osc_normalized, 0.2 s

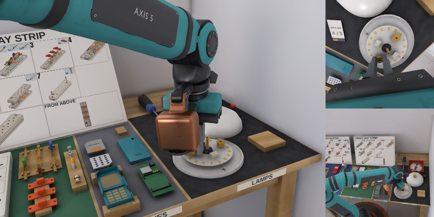R 455 27 35, 0 0 -100, 28 -96 0, 16. Camera -18 -269 369, 72 57 -39, 59 -80 -7

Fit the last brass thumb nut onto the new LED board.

[0.004, 0.005, -0.001, -0.006, -0.008, 0.079, 0.43]
